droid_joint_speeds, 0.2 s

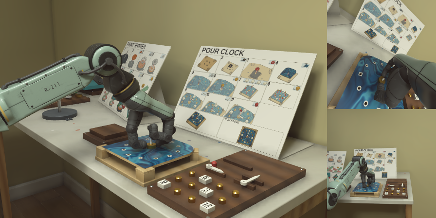R joints -10 8 104 -2 -75 3, 615 108 855, 0 0 -100, 99 13 0, 11, tips 22 35 128, 24 77 131, 8 52 84, -13 49 74. Torso joints 677. Camera 396 -686 1164, 29 93 -24, 95 -30 0

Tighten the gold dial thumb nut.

[0.35, 0.13, -0.16, 0.97, -0.12, -1.50, 0.90, 0.000, 0.000, 0.000, 0.000, 0.000, 0.000, 0.000, -0.002, 0.012, 0.000, -0.004, 0.011, 0.000]
